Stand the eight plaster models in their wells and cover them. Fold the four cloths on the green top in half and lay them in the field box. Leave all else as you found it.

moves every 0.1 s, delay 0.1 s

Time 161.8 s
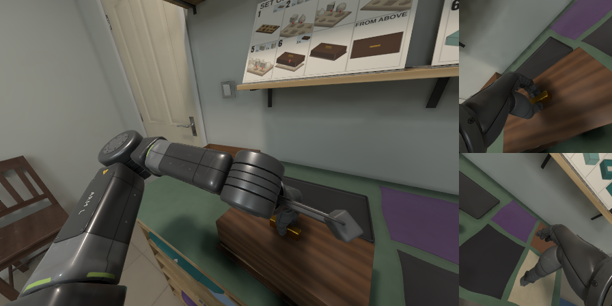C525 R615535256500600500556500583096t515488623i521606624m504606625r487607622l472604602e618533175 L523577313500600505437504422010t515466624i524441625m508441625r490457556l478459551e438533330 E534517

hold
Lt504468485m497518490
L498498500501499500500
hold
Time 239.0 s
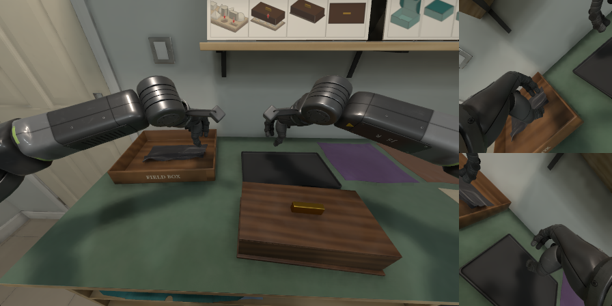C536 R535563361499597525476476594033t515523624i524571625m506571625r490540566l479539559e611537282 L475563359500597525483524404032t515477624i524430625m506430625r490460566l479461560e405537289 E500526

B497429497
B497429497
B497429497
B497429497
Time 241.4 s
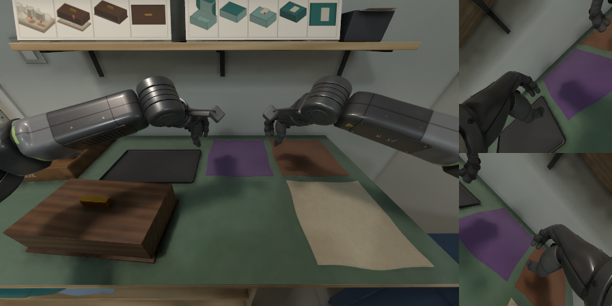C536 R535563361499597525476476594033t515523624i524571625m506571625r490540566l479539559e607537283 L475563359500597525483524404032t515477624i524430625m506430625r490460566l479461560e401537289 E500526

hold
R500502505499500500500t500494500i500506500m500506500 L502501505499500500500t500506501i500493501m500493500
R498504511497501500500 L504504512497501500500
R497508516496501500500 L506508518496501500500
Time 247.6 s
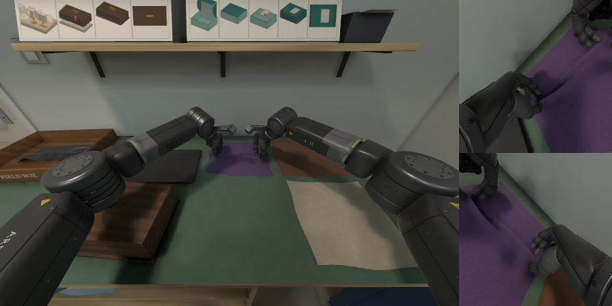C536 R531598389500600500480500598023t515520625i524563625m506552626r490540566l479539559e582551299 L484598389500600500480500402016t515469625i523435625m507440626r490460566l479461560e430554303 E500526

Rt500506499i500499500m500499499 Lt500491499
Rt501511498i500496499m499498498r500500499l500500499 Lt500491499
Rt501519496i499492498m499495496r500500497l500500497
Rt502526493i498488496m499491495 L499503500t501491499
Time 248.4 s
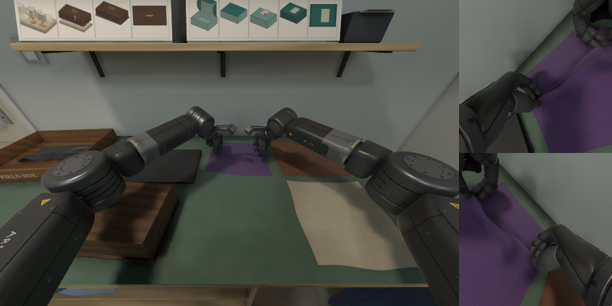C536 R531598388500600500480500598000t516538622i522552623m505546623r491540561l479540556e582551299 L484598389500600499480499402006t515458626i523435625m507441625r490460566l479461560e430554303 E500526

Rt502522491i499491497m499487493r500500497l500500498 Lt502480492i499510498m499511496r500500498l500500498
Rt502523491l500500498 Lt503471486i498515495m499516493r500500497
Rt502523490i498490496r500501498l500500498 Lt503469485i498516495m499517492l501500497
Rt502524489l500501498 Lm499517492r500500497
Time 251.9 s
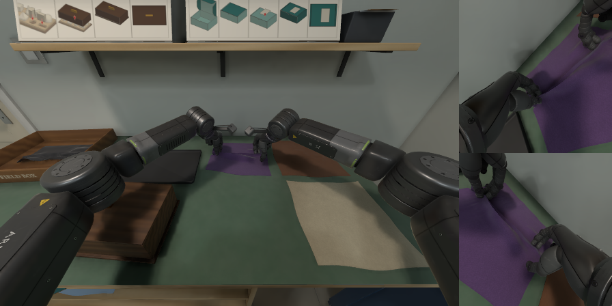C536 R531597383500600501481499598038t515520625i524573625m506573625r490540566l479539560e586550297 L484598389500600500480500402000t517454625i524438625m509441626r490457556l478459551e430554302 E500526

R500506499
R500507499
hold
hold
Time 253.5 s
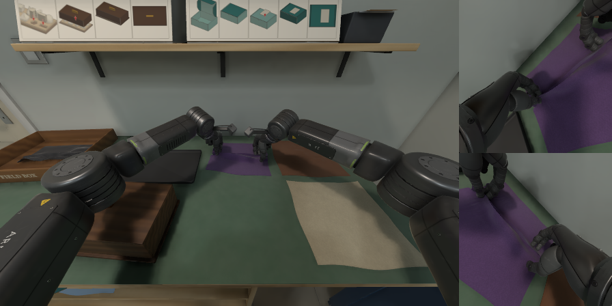C536 R531598383500600501481499598031t514521625i524568626m506566625r490540566l479539560e586551298 L484598389500600500480500402000t517454625i524438625m509441626r490457556l478459551e430554303 E500526

Rt501501500i500494500m500495500
Ri500494500m500495500
Ri500493500m500495500
R500504499i500492499m500495500
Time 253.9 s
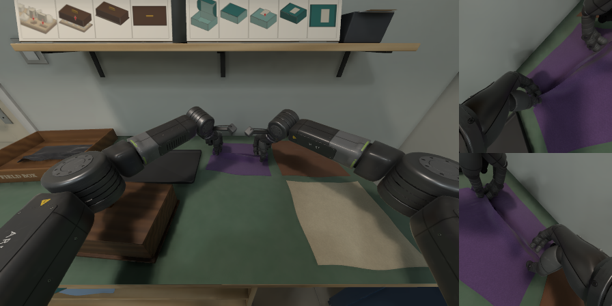C536 R531598384499600501481499598026t515521625i524563626m506560625r490540566l479539560e586551298 L484598389500600500480500402000t517454625i524438625m509441626r490457556l478459551e430554303 E500526

Ri500496499m500495500
Rm500495500
Rm500495500
Rm500495500
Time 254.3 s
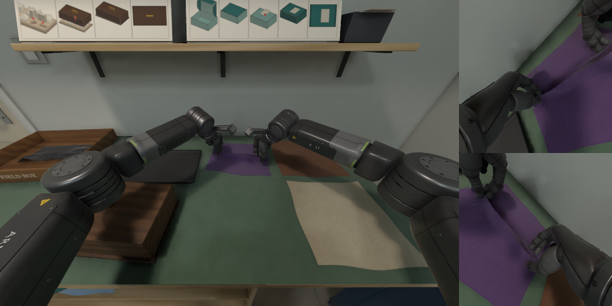C536 R531598384499600501481499598021t515521624i524560625m506555626r490540566l479539560e586551298 L484598389500600500480500402000t517454625i524438625m509441626r490457556l478459551e430554303 E500526

Rm500494500
Rm500494500
Rt500504500m500499500
Rt501509499i499497499m500498498r500500499l500500499
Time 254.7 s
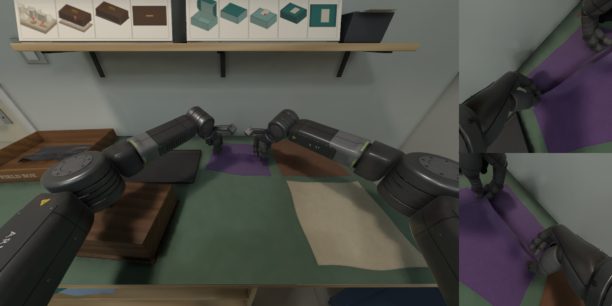C536 R531598384500600501481499598019t515521625i524560625m506550626r490540566l479539560e586551298 L484598389500600500480500402000t517454625i524438625m509441626r490457556l478459551e430554303 E500526

Rt501514498i499494499m500496498r500500497l500500498
Rt501515497m499495497l501500497
Ri499496499r500500497
Rt501509498i499496499m500497499r500500497l501501497
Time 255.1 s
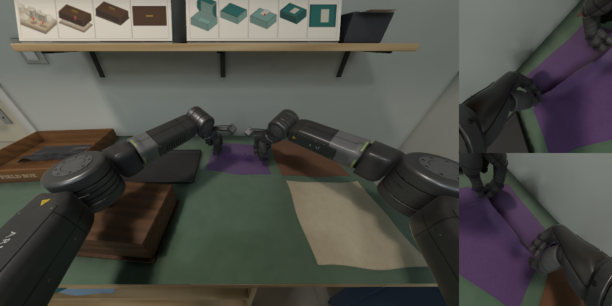C536 R531598383499600501481499598003t515532623i523554624m506547623r490540563l479539557e586551298 L484598389500600500480500402000t517454625i524438625m509441626r490457556l478459551e430554303 E500526

Rr500500497
R501504499r500500497l500500498
Rt500506499m499496499r500500497l500500498
Rt500507499i500497500l500500498
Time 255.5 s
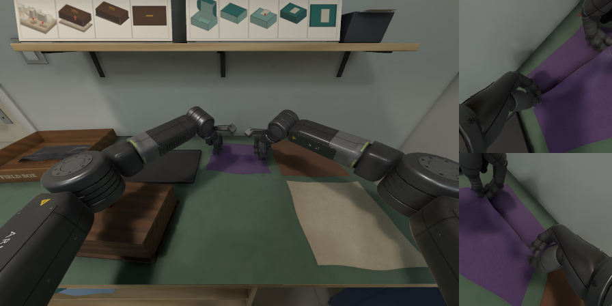C536 R531598384499600501481499598002t516533623i523552624m506547624r490540560l479539554e586551298 L484598389500600500480500402000t517454625i524438625m509441626r490457556l478459551e430554303 E500526

Rr500501497l500501498
Rt500508498i500497499m500495498l500501498
Ri500497499
Rr499501499l500501499
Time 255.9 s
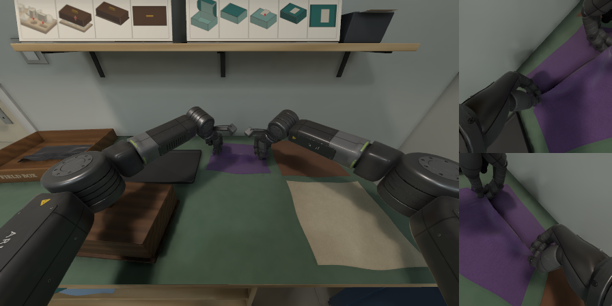C536 R531598384499600501481499598001t516533624i523551625m507546625r490541557l479541552e586551298 L484598389500600500480500402000t517454625i524438625m509441626r490457556l478459551e430554303 E500526

R500504498t500509498i499497499
Rr500502499l500501499
Rm499495498
Ri500496499
hold
Rr499501500
hold
Rt499510498
hold
Rt500516495i498494497m498493496l500500501
R500504498t501525490i497489495m498488493r500499501
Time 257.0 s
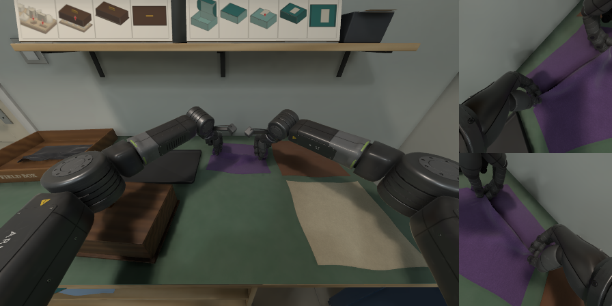C536 R531598384500600501481499598001t517533624i524551625m507547625r490543556l478542551e586551298 L484598389500600500480500402000t517454625i524438625m509441626r490457556l478459551e430554303 E500526

R500503499t502530487i496486494m498485491
Rr500500499
Rr500501499
R501502498t502531486l501500499
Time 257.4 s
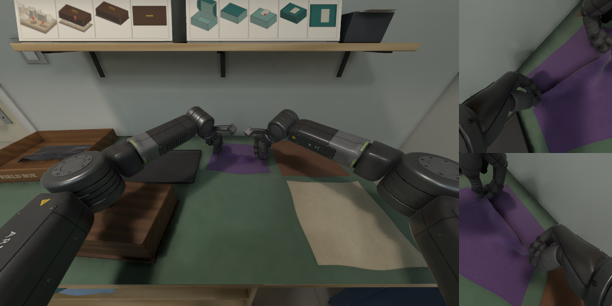C536 R531598384500600501481499598000t517533624i524549625m506546625r490543556l478542551e586551298 L484598389500600500480500402000t517454625i524438625m509441626r490457556l478459551e430554303 E500526

Ri495487494
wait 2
R500498498 L499498499
R500494498t502532486 L499493499
R500490498 L499489498501500500500
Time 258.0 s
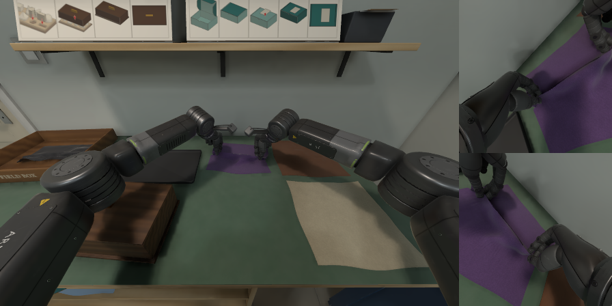C536 R531597383500600501481499598000t517533624i525549625m506546625r490543556l478542551e586550297 L484597388500600500480499402000t517454625i524439625m509441626r490457556l478459551e430553302 E500526

R500486499 L499485497
R500485498501500499500i494486494 L499484496
R500484498 L499483496501500500500
R500483499501500500500 L499483496
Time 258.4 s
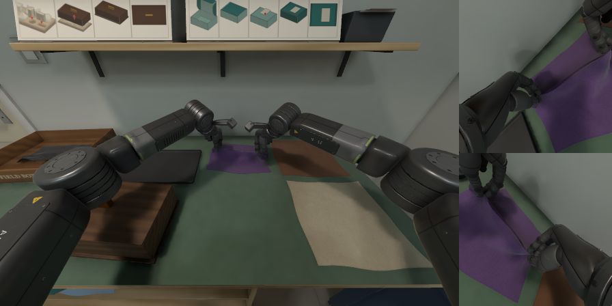C536 R531591383501600501481499598000t517533624i526547625m506546625r490543556l478542551e586547297 L484591388500600501480501402000t517454625i524439625m509441626r490457556l478459551e429550302 E500526

R499482499501500500500t502533486 L499482496502500500500
R500482498502500500500 L499481495502500500500
R499480497 L498480494502500500500
R499479496503500500500 L498479492503500500500
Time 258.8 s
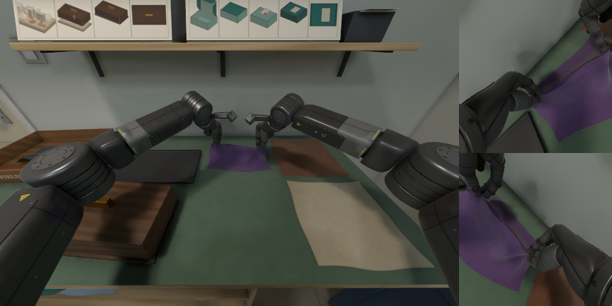C536 R531583383500600504481496598000t517533625i526547625m506546625r490543556l478542551e587544296 L483583386500600504480504402000t517454625i524439625m509441626r490457556l478459551e427547301 E500526

R497479494504499499500t502533485 L497479491504500500500
R497478492505500499500 L496478489505500500500e487490496
R497478491505500500500 L496479488505500500500e485489494
R497479489506500500500 L496479487505500500500
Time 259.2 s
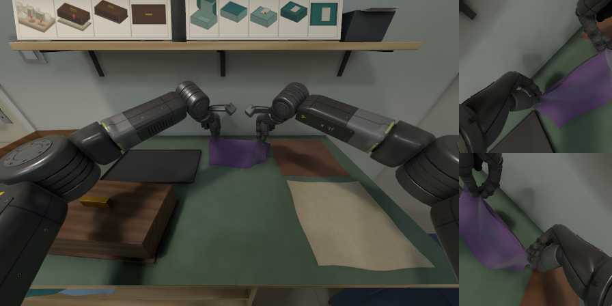C536 R530574380501599510480490598000t517533625i526547625m506546625r490543556l478542551e589540294 L482574382500599511480511403000t517454625i524439625m509441626r490457556l478459551e421542299 E500526

R497478489506500500500 L496479487505500500500
R496480489505500500500 L496480486505500500500
R496481489504500500500 L496481486505500500500
R496483488504500500500 L495482486504500500500
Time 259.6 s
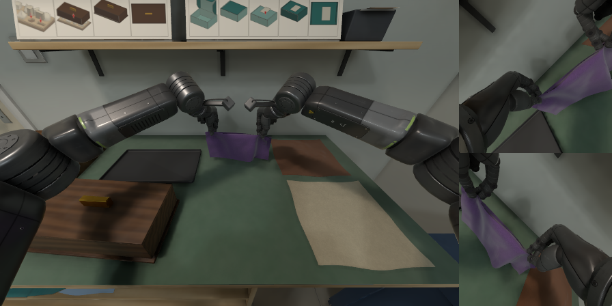C536 R528565376501598518480482596000t517533625i526547625m506546625r490543556l478542551e592536292 L480565377500598519480518404000t517454625i524439625m509441626r490457556l478459551e415539296 E500526

R496483487504500500500 L495483486504500499500
R496484487504500500500 L495484485504500500500
R496484487503500500500 L496484485504500500500
R496485486503500500500 L496485486503500500500
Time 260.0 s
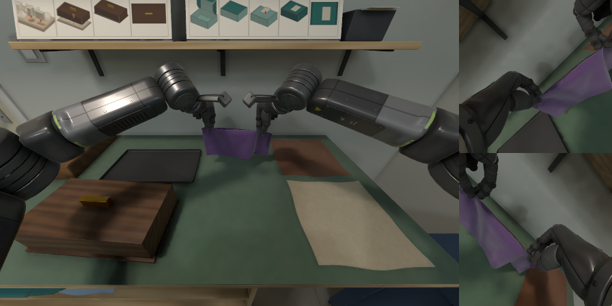C536 R527558371501597524480476595000t517533625i526547625m506546625r490543556l478542551e594533290 L479558371500597525480524405000t517454625i524439625m509441626r490457556l478459551e410537294 E500526

R495487486503500500500 L495487486502500500500
R495488487503499500500 L495488486503500500500
R496489487503500500500 L496489486503500500500e492494494
R496491487502500500500 L496490487502500500500e492495494
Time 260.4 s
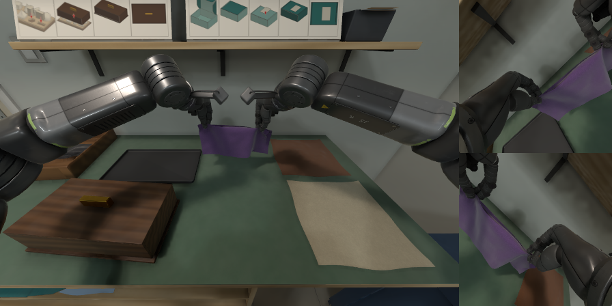C536 R525554366500596529480472594000t517533625i526547625m506546625r490543556l478542551e596531288 L477554366500596529480528406000t517454625i524439625m509441626r490457556l478459551e405535291 E500526

R496491488502500500500 L496491488502500500500e493496495
R497493490 L496493490
R497494492501500500500 L497494492501500500500
R498496494 L499495495
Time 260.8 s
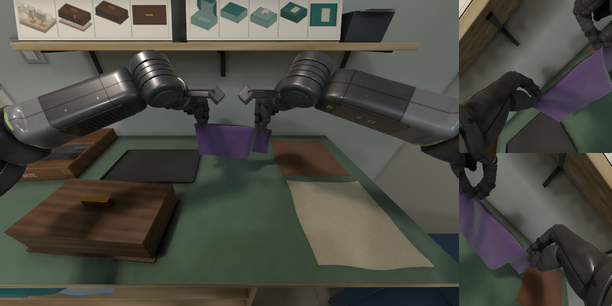C536 R523551362500595531480470593000t517533625i526547625m506546625r490543556l478542551e597530288 L475551362500595531480530407000t517454625i524439625m509441626r490457556l478459551e403533289 E500526

hold
hold
hold
hold
R500499499
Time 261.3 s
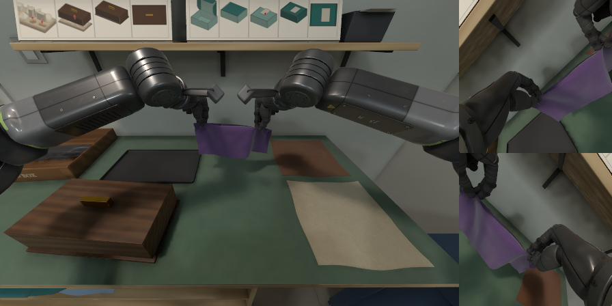C536 R523551362500595531480470593000t517533625i526547625m506546625r490543556l478542551e597530287 L475551362500595531480530407000t517454625i524439625m509441626r490457556l478459551e403533289 E500526

hold
L500499498501500500500
R500499499501500500500
hold
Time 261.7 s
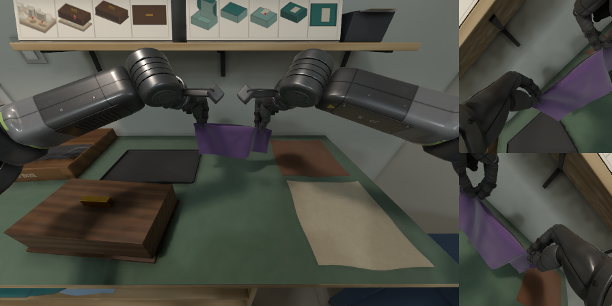C536 R523551362500595531480470593000t517533625i526547625m506546625r490543556l478542551e597530287 L475551362500595532480531407000t517454625i524439625m509441626r490457556l478459551e402533289 E500526

hold
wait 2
B500502500
B500507501
B501514501
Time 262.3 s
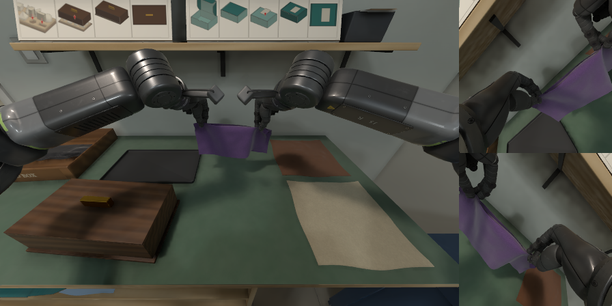C536 R523551362500595531480469593000t517533625i526547625m506546625r490543556l478542551e596530287 L475551362500595532480531407000t517454625i524439625m509441626r490457556l478459551e401533289 E500526

B501521502
B501527502
B501532502
B502537503
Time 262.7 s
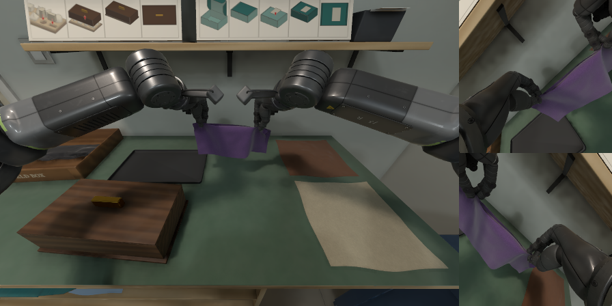C536 R523551362500595531480469593000t517533625i526547625m506546625r490543556l478542551e594530288 L475551362500595532480531407000t517454625i524439625m509441626r490457556l478459551e400534289 E500526

B502542503
B502548504
B502552504
B502556505
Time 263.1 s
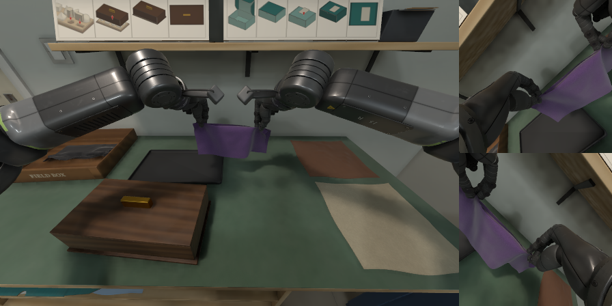C536 R523551362500595531480469593000t517533625i526547625m506546625r490543556l478542551e593530288 L475551362500595532480531407000t517454625i524439625m509441626r490457556l478459551e399533289 E500526

B503560505
B503563505
B503566505
B503569505
